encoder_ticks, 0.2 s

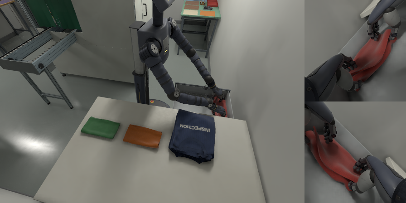R joints 40 16 -59 50 31 -22 18, 665 -109 725, 17 7 -98, 91 37 18, 43, tips 15 18 124, 21 76 125, 4 76 126, -13 75 122, -27 78 109. L joints 41 15 -69 57 8 -30 53, 638 64 724, 18 -5 -98, -94 27 -18, 42, tips 15 -18 124, 21 -75 125, 4 -76 125, -12 -76 122, -28 -78 110. Torso joints 761. Base. Camera 415 -1024 1767, -25 61 -75, 93 37 -1
2504,2227,1380,2612,2398,1794,2249,43,15,18,124,21,76,125,4,76,126,-13,75,122,-27,78,109,2511,2222,1259,2700,2134,1705,2650,42,15,-18,124,21,-75,125,4,-76,125,-12,-76,122,-28,-78,110,761,0,0,2048

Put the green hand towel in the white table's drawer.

2524,2239,1362,2643,2448,1699,2234,43,15,18,124,21,76,125,4,76,126,-13,75,122,-27,77,109,2547,2231,1221,2722,2265,1636,2583,42,15,-18,124,21,-75,125,5,-76,125,-12,-76,122,-28,-78,110,761,0,0,2048
